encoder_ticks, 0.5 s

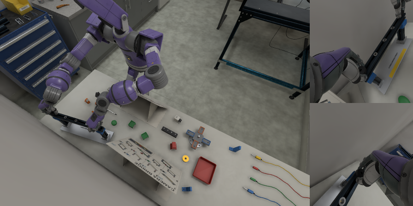R joints 95 9 -57 56 20 -108 92, 657 -150 209, 1 1 -100, 42 -91 0, 24, tips 15 27 124, 24 66 125, 6 66 125, -10 43 56. L joints 132 42 -122 99 72 -43 53, 586 152 209, 0 1 -100, -96 27 0, 24, tips 16 -27 124, 24 -66 125, 7 -67 125, -10 -42 56. Torso joints 461. Base. Camera 725 619 1063, -45 -25 -85, -50 87 1
3134,2150,1396,2680,2280,819,3099,24,15,27,124,24,66,125,6,66,125,-10,43,56,3554,2526,656,3173,2864,1560,2647,24,16,-27,124,24,-66,125,7,-67,125,-10,-42,56,461,0,0,2048

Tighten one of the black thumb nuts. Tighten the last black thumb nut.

3169,2077,1411,2524,2257,801,3176,10,18,34,122,23,63,124,6,64,124,-10,42,56,3545,2544,657,3135,2999,1633,2395,8,15,-40,121,23,-60,124,6,-60,123,-10,-42,56,462,0,0,2048
